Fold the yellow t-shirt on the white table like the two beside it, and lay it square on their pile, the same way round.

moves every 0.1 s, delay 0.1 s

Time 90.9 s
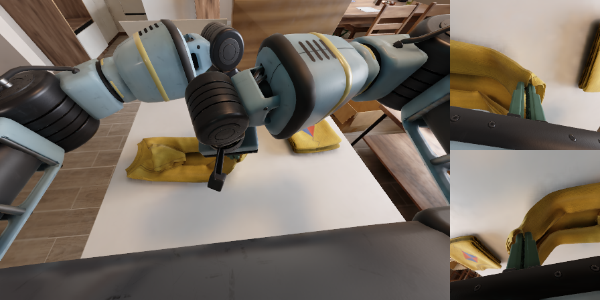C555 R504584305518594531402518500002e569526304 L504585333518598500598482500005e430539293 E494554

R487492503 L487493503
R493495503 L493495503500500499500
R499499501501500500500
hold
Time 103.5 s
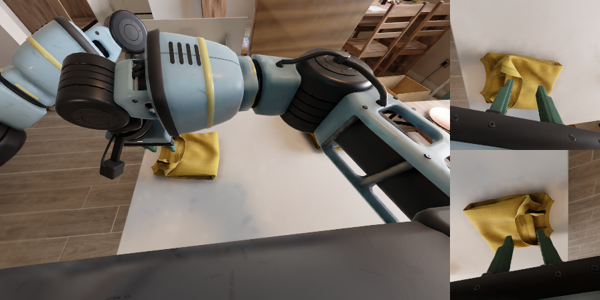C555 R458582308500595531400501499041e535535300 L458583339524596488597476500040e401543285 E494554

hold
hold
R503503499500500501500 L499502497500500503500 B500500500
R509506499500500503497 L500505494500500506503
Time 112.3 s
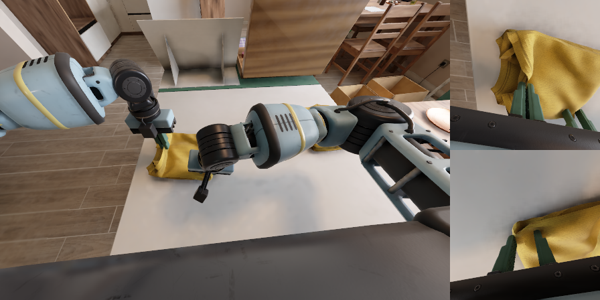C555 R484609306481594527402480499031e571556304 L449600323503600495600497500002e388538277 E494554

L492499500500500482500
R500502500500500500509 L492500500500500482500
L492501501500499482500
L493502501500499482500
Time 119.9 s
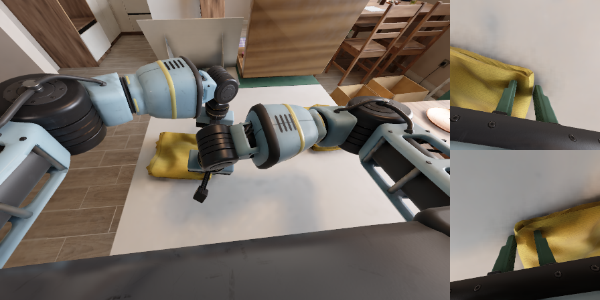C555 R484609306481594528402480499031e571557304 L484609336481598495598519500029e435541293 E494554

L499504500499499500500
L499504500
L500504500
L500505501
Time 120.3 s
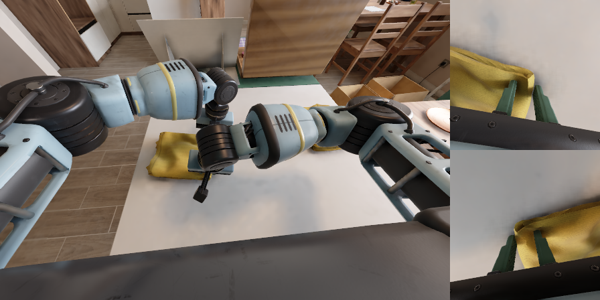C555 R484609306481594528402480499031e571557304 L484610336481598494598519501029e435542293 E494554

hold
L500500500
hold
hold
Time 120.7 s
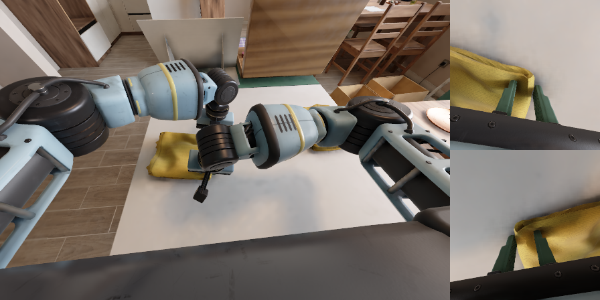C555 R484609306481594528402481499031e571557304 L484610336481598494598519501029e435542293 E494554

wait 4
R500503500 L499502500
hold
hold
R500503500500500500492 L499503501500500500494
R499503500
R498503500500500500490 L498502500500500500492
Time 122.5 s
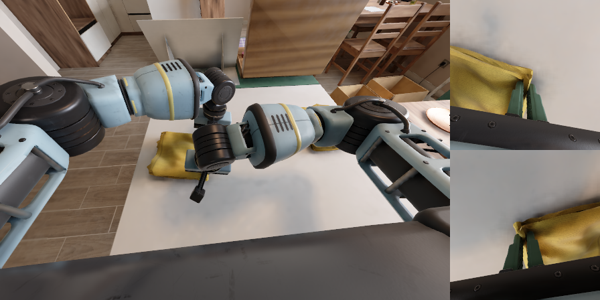C555 R482609306481594528402480499009e569557304 L482610336481598495598519501008e433542293 E494554

R497503500 L497503501
R498503500 L497503500
L497503500
R499503500 L498502501
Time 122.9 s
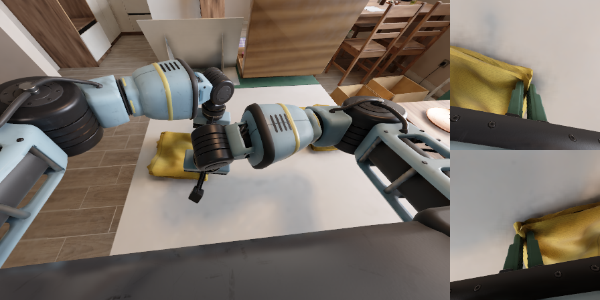C555 R482609306481594528402480499009e568557304 L482610336481598494598519501008e432542293 E494554

hold
L499503501
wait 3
R498497501499500499500 L497497501
R496490501 L495490501
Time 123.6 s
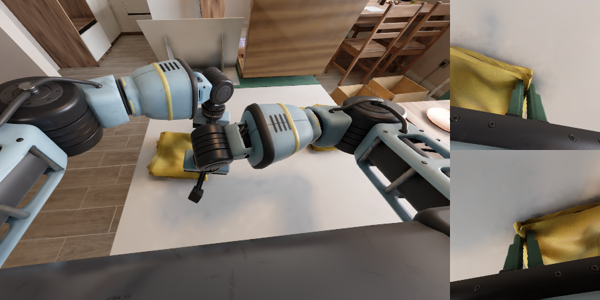C555 R482608306481594528402480499009e568557304 L482610336481598494598519501008e432542293 E494554

R495485502500500499500 L495485502500500499500
R495482502 L496482502
R496481502500499499500 L496480502500500499500
R496480503500499499500 L495479503500499499500
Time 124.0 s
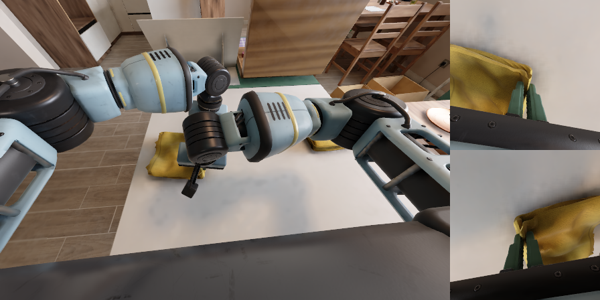C555 R480601306482594528402482499008e566553305 L480603337482598494598518501007e430539293 E494554

R496478504500499498500 L495478503500499498500
R497477504500499498500e494482502 L496478503500499498500
R498477504500499498500 L497477504500499498500e498486499
R499476504500499498500 L498476505500498498500
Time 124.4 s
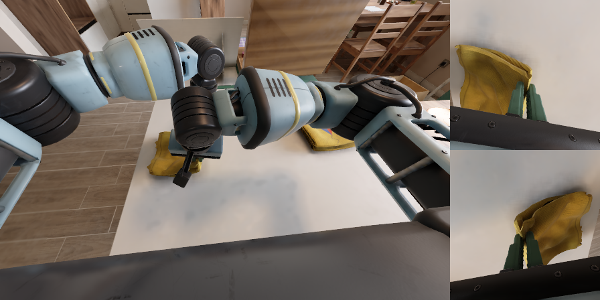C555 R478593308484595527401484498008e563547305 L478594338485599494599515502007e427534292 E494554

R499476505500498498500 L498476505500497498500
R500477506500497497500 L498477504500497498500
R501477506500496497500 L497477506500496498500
R503477506500495497500 L497477506500496498500
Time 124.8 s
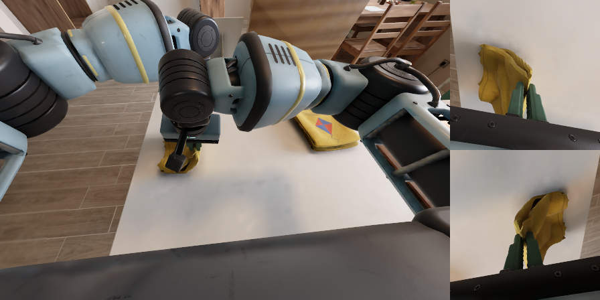C555 R478582310487595527401488495008e561540305 L477584340488599494599512506007e427529292 E494554

R503478507501495498500 L498479506500495497500
R503479507501495497500 L498479506501494497500
R503480507500494497500 L497480506501494497500e499490498
R503482506500494497500 L498482505500494497500e501490498
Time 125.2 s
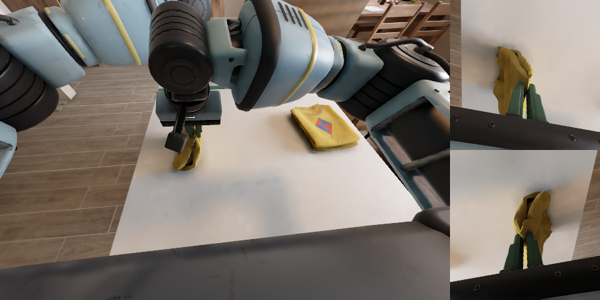C555 R479571313489596526401492486008e561534305 L476573343493600494599507515007e426526291 E494554

R504484506501494497500 L498484505500494498500e501490497
R503486506501495498500 L499486504501495498500e500492498
R502491504 L499491503e499498499
hold
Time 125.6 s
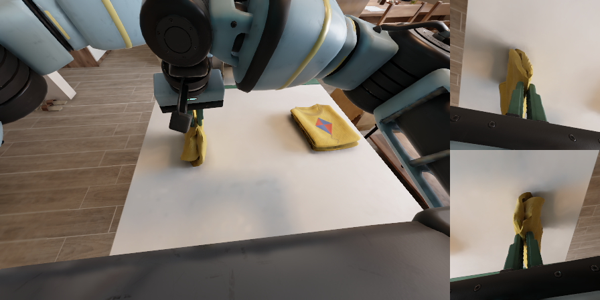C555 R481565315490596526403496478008e561530305 L475567345497600494597504522007e427521290 E494554

hold
hold
hold
R500500500500499500500
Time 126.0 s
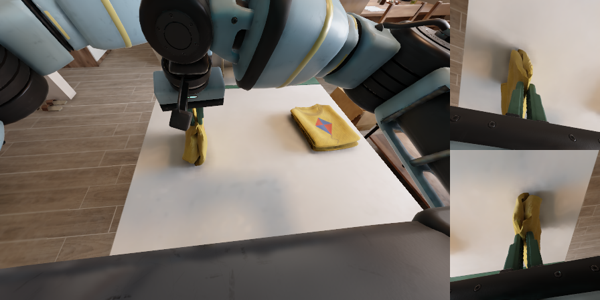C555 R481564316490596526403496478008e561530305 L475566345498600494597504522007e427522290 E494554

hold
hold
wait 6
Le500508502
Le500513503
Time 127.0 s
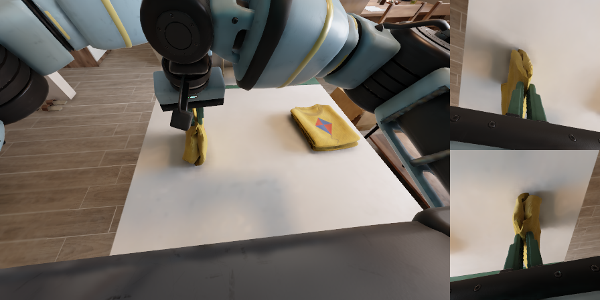C555 R481564316490596526403496477008e562530305 L475566345497600494597504522007e427522290 E494554

Le499514502
Le501513503
R501498500 L500498500500499500500
R504492502500497500500 L500492502500497499500
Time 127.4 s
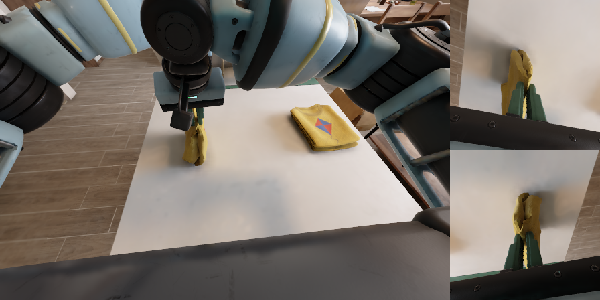C555 R481565316490596526403496477008e562530305 L475566345498600494597504522007e427528291 E494554

R506486504500495499500 L501485504500495498500
R506485506500494499500 L501485505500494498500
R505485508501494499500 L500486506500494499500
R506486509501494499500 L500486506500493499500
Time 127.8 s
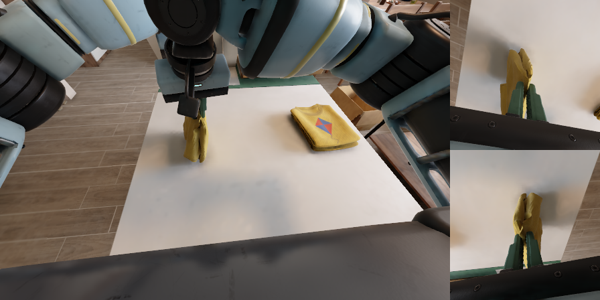C555 R483560317489596526404497471008e563528304 L475561346500600494596502529007e429526291 E494554

R507486509501493498500 L500486506501492499500
R508486510501492498500 L500486507501492498500
R509487511500491498500 L500487508501492498500
R510488512501490498500 L501488508501490498500
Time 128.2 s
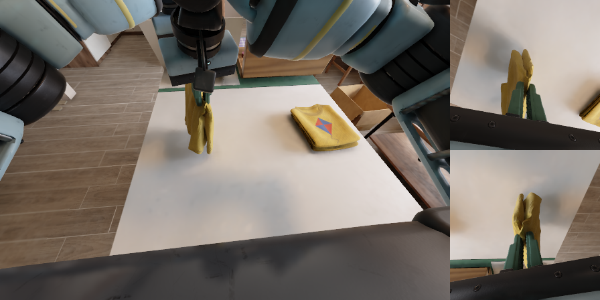C555 R486553321489596526408500461008e566525304 L475555349503600495592499539007e432522291 E494554

R510489513502490498500e507492498 L501489508501489498500
R511490514501489498500 L501490509502489498500
R512491515501487497500 L501491509502488498500
R514492517502486497500 L503492509502486497500
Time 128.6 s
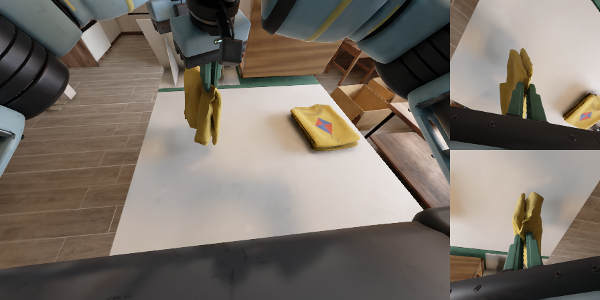C555 R491548327488596525415503447007e569522303 L475549353507600497585496553007e436519290 E494554

R515492519503486497500 L503493509502485497500
R516493521503485497500 L504493509503484497500
R517494521503483497500 L505494509503484497500
R517495522503483498500 L505494508503483497500
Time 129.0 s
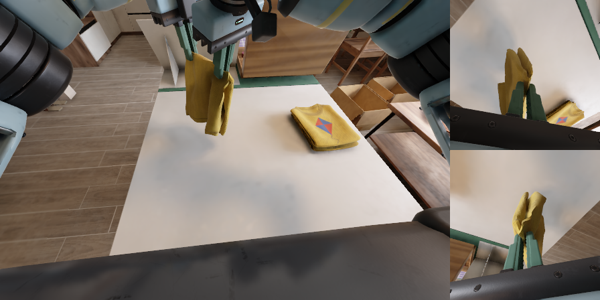C555 R496545334487596526427508432007e573522303 L476547356511599502572491568007e439518290 E494554

R516495522504483498500 L506494508504483497500
R516495522504483497500 L506495508504483498500
R515495522504484497500 L506496507504484498500
R514496522504485498500 L507496507504484498500
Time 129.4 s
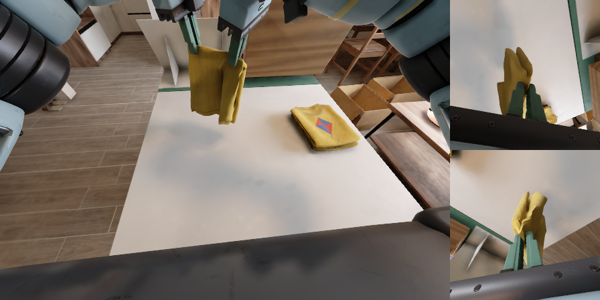C555 R505542345483595527451515414007e578523302 L479544360513598511549483585007e440517289 E494554

R513497521504485499500 L507497506504485498500e500495500
R512497520504485499500 L508497506504486499500
R512497520505485499500 L506497506504485499500
R511497519505486499500 L507497505504486499500
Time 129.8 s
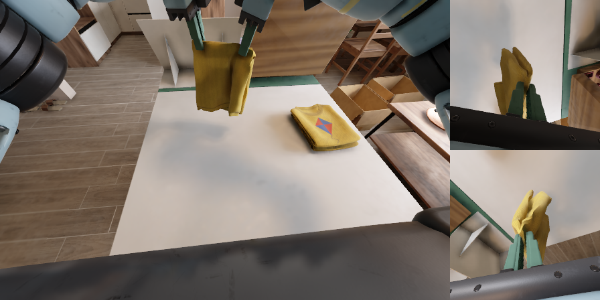C555 R510541353480594528469521407007e580524302 L481542363512597519531478593007e440515289 E494554

R510498519504487499500e501498500 L508497505504487499500
R509498518504487499500e500497500 L508497504504487499500
R509498517504488500500 L508498504504487499500
R509498516504488500500 L508499504503488500500
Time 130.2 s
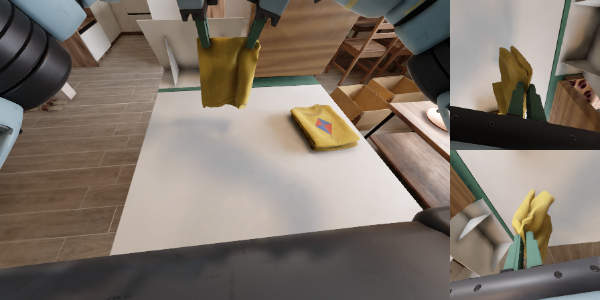C555 R515540362475592529490527404007e581524301 L485541365509596528510472595007e442515289 E494554

R508498516504489500500 L508498504503489500500
R507499515503490500500 L507499504503489500500
R506499514503490500500 L507499504503490501500
R505499513504490500500 L507499503503491501500
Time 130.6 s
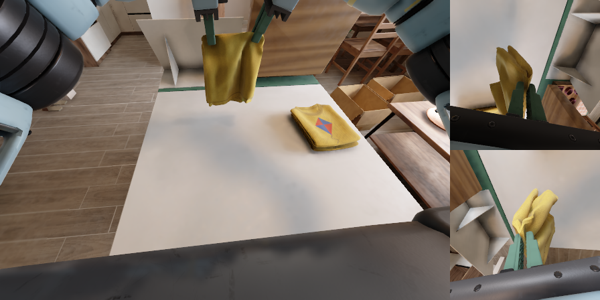C555 R518539369470591529507532406007e580524302 L488540367504594534493467594007e446514288 E494554

R505500511503492501500 L507499502503492500500
R503500506
L501500501501499500500
hold
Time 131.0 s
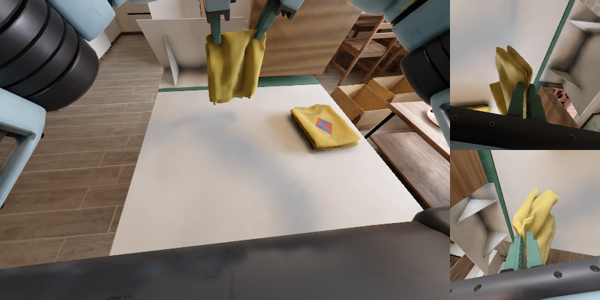C555 R521539374465589528519536409007e579524302 L491540368498593538481463591007e451514287 E494554

hold
hold
hold
hold
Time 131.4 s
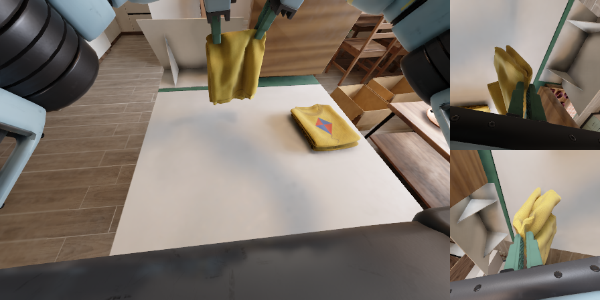C555 R521539374465589528519536409007e579524302 L491540368498592538481462591007e451514287 E494554

hold
hold
hold
hold
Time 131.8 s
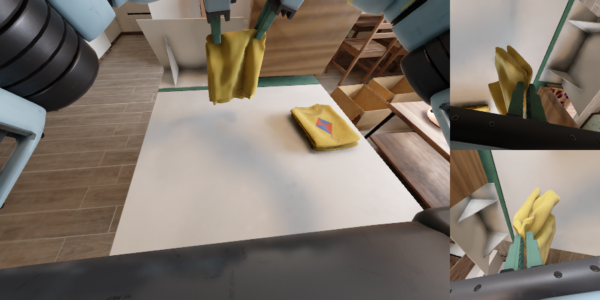C555 R521539374465589529519536409007e579524302 L491540368498592538481462591007e451514287 E494554

hold
hold
hold
hold
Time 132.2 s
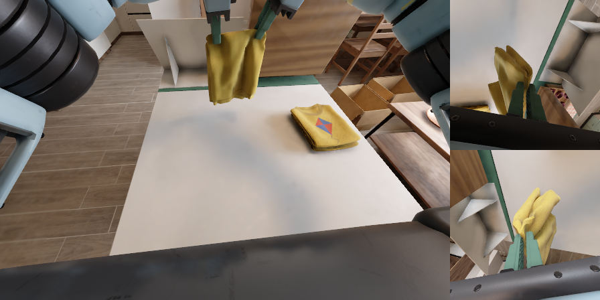C555 R521539374465589529519536409007e579524302 L491540368498592538481462591007e451514287 E494554

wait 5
B500498500
B500495500
B500491500
B500487500
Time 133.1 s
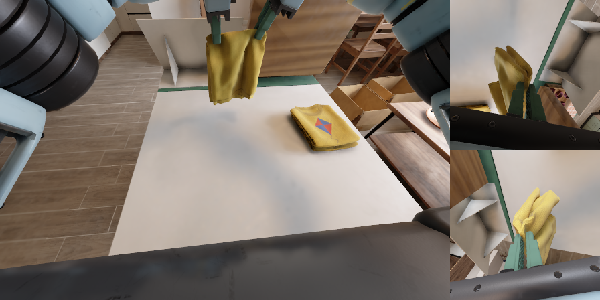C555 R521539374465589529519536409007e580524302 L491540368498592538481462591007e451514287 E494554

B500483500
B500480500
B500477500
B500474500
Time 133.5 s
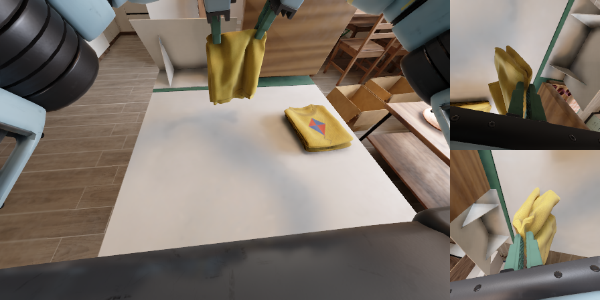C555 R521539374465589529519536409007e579524302 L491540368498592538481462591007e451514287 E494554

B500471500
B500469500
B500467500
B500466499
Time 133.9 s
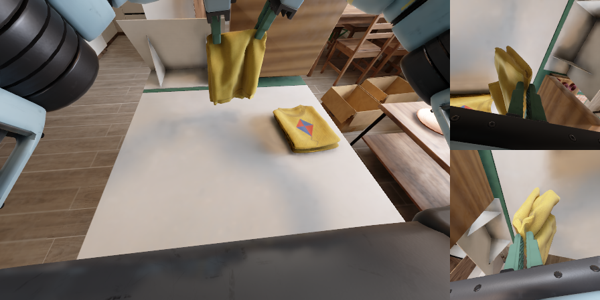C555 R521539374465589529519536409007e579524302 L491540368498592538481462591007e451514287 E494554

B500464499
B500463500
B500462500
B500462500
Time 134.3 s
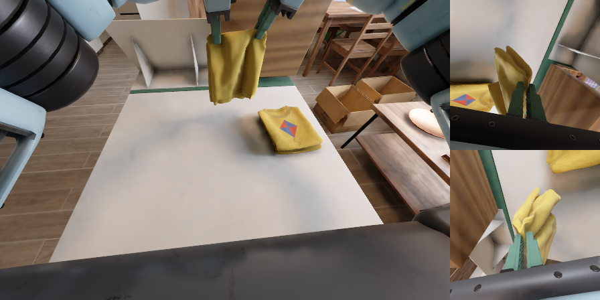C555 R521539374465589529519536409007e579524302 L491540368498592538481462591007e451514287 E494554

B500463500
B500464500
B500464500
B500466500
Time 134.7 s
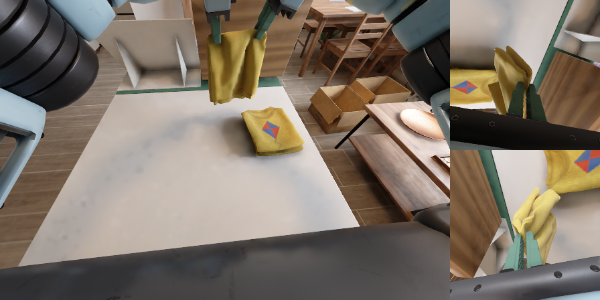C555 R521539374465589528519536409007e579524302 L491540368498592538481462591007e451514287 E494554

B500468500
B500470500
B500472500
B500475500
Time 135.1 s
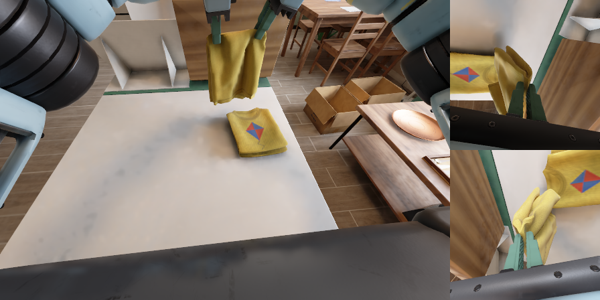C555 R521539374465589528519536409007e579524302 L491540368498592538481462591007e451514287 E494554

B500478500
B500481500
B500485500
B500489500
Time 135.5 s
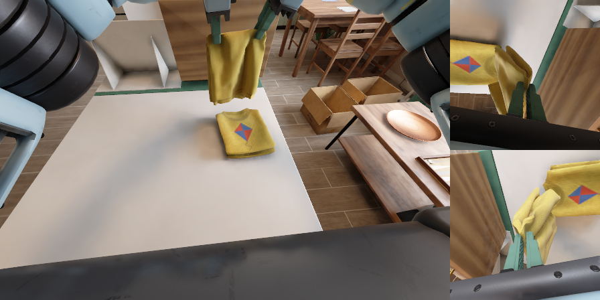C555 R521539374465589528519536409007e579524302 L491540368498592538481462591007e451514287 E494554

B500492499
hold
hold
hold
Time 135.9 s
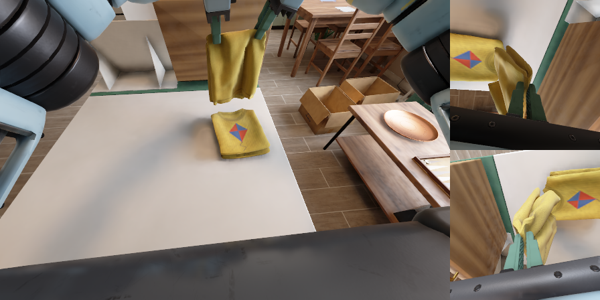C555 R520539374465589528519536409007e579524302 L491540368498592538481462591007e450514287 E494554

hold
hold
hold
hold
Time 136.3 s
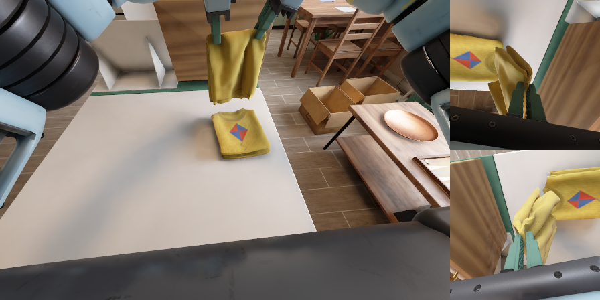C555 R521539374465589529519536409007e579524302 L491540368498592538481462591007e451514287 E494554

hold
hold
hold
hold
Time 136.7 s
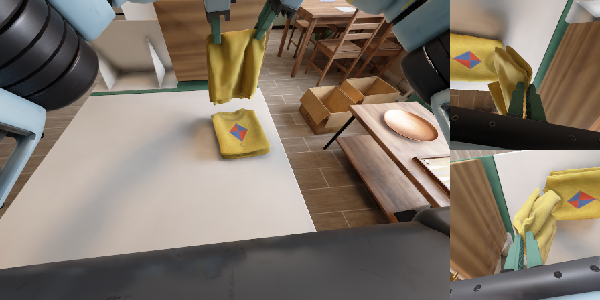C555 R521539374465589529519536409007e579524302 L491540368498592538481462591007e451514287 E494554

hold
hold
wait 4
R499502504503500499500 L498502504502500501500
R498504508506501499500 L497503508505499502500
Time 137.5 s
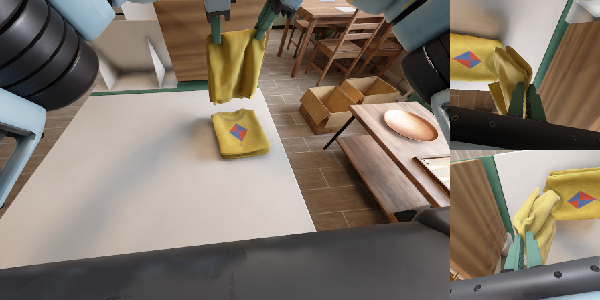C555 R521539374465589529519536409007e579524302 L491540368498592538481462591007e451514287 E494554

R498505510507502499500 L496505511506499502500
R498505511508502499500 L497505512507499502500
R497506513508502498500 L496505512508499502500
R497507513509502498500 L495505513508499502500
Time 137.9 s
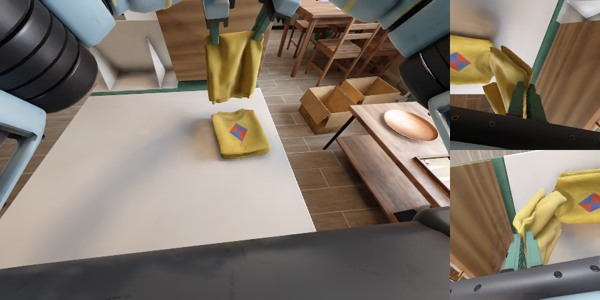C555 R520541379468586538517545412007e580526302 L490542373495589546482454587007e449515288 E494554

R496506513509503499500 L495506514508499503500
R497506514509503499500 L496506513508499503500
R497506513509502499500 L497505512508499502500
R497506512508502499500 L496505512507499502500
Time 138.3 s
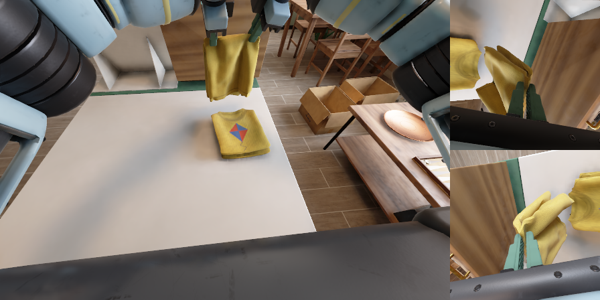C555 R518543384471582549515555418007e580529303 L488544378491583555483444581007e446518289 E494554

R497505510507502499500 L496504511507499502500
R497504508506502500500 L498503509506499501500
R499502505
L500500501
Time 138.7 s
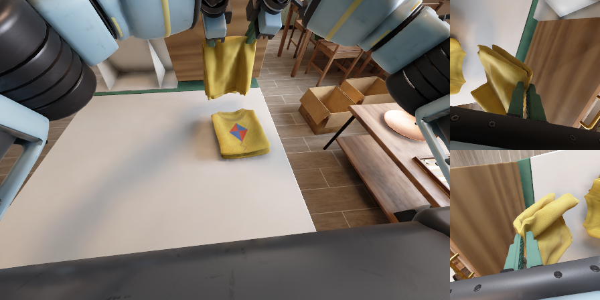C555 R517546389474576560513564425007e580531303 L486546383488576564483435574007e445520290 E494554

hold
hold
hold
hold
